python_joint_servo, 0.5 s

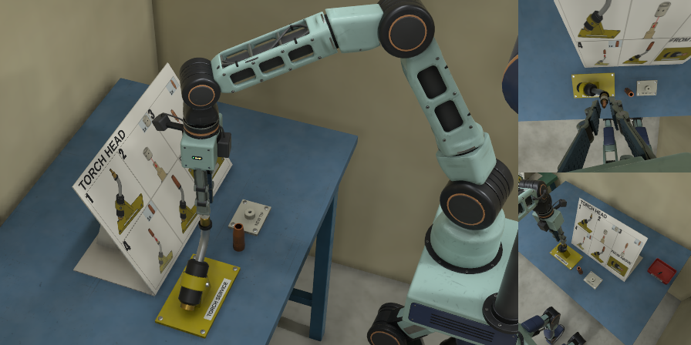R joints 10 26 38 91 -16 69 -164, 510 155 1035, 1 1 -100, 25 -97 0, 21. Torso joints 320. Camera -19 1188 2217, 27 -67 -69, -93 -38 0
arm.servo_j([0.173, 0.449, 0.655, 1.580, -0.285, 1.202, -2.858])
arm.gripper.move(0.021)
torso.move(0.320)

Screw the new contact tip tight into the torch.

arm.servo_j([0.187, 0.457, 0.674, 1.575, -0.294, 1.210, -2.955])
arm.gripper.move(0.000)
